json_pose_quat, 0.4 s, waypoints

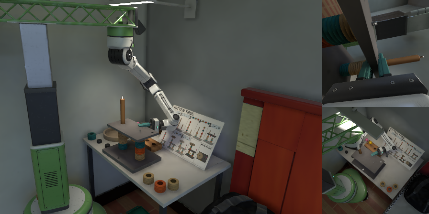R 458 10 925, -100 4 1, 1 1 100, 19. Base. Camera 2 -1351 1541, 38 87 -31, 92 -39 4
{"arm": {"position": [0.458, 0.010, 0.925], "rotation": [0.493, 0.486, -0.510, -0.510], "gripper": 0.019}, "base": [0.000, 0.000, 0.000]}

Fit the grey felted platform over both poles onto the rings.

{"arm": {"position": [0.458, 0.010, 0.923], "rotation": [0.491, 0.489, -0.510, -0.510], "gripper": 0.040}}
